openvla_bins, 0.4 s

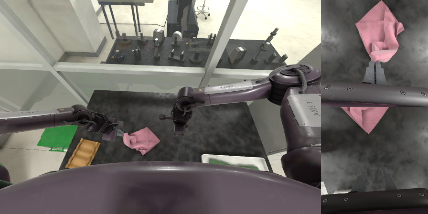R 92 133 688, -1 53 85, 4 -85 53, 34. L -233 159 716, 27 43 86, -4 90 -44, 2. Base. Head 0 58. Camera 1623, 0 -53 -85

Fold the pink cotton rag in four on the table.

120 130 133 127 129 128 78 121 134 137 125 129 128 0 128 128 128 128 128
